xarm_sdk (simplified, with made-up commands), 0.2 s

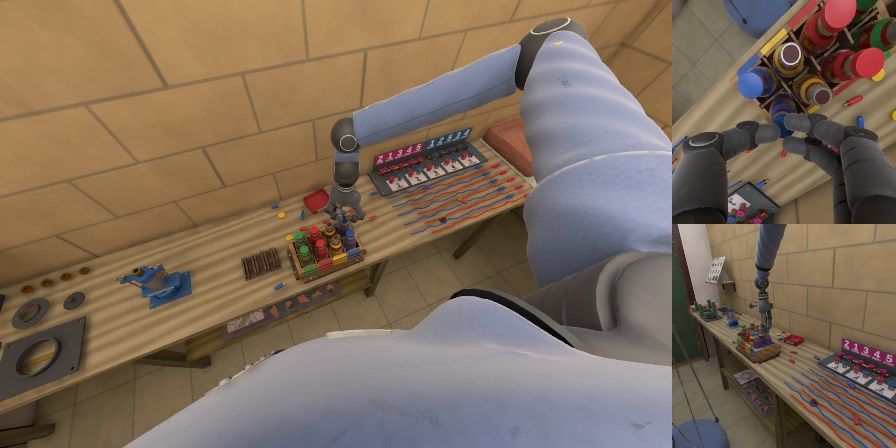R 613 -185 988, 1 0 -100, 58 82 0, 3, tips 0 -16 159, 15 9 161, -15 9 161. Base. Head -15 57. Camera 125 -25 1742, 52 -14 -84, -26 -97 0
arm.set_servo_cartesian([612.9, -184.5, 988.3, 179.9, 0.4, 144.9])
arm.set_gripper_position(15)
arm.move_thumb(0.0, -16.1, 159.1)
arm.move_index(15.2, 9.1, 160.7)
arm.move_middle(-15.2, 9.0, 160.7)
base.move(0.0, 0.0, 0.0)
head.move(-14.9, 56.9)

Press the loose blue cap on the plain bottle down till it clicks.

arm.set_servo_cartesian([612.8, -184.7, 988.4, 179.8, 0.4, 144.9])
arm.set_gripper_position(0)
arm.move_thumb(0.0, -11.0, 158.1)
arm.move_index(15.2, 6.1, 159.7)
arm.move_middle(-15.2, 6.4, 160.6)
